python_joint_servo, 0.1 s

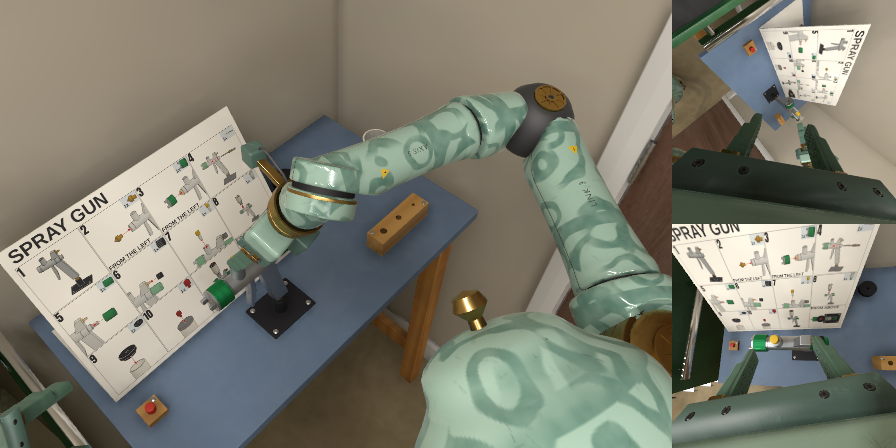R joints 114 38 -92 113 -134 91 39, 551 -115 265, 54 12 -83, 22 -98 0, 76. L joints 68 61 -30 123 -108 88 -101, 475 195 325, 39 -66 -64, 59 -35 73, 60. Torso joints 279. Base. Camera 133 157 905, 44 -45 -78, -72 -69 0
right.servo_j([1.998, 0.666, -1.611, 1.979, -2.345, 1.592, 0.673])
right.gripper.move(0.076)
left.servo_j([1.195, 1.072, -0.523, 2.140, -1.885, 1.544, -1.757])
left.gripper.move(0.060)
torso.move(0.279)
base.move(0.000, 0.000, 0.000)

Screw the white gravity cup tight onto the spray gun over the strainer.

right.servo_j([2.007, 0.674, -1.608, 1.965, -2.319, 1.601, 0.644])
